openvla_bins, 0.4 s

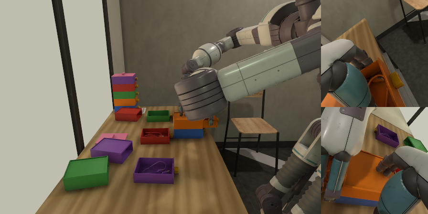R 155 14 1210, 4 96 29, -37 28 -89, 119, tips 22 -19 149, 30 135 151, 6 136 152. L 257 60 1154, 1 96 28, 1 28 -96, 117, tips 22 18 150, 30 -119 155, 6 -119 155. Base. Camera 509, -3 -95 -31

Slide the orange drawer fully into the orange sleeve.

128 128 128 128 128 128 255 128 128 128 128 128 128 128 128 128 127 119 125 128 128 128 255 128 133 124 128 121 127 128 120 128 128 128 128
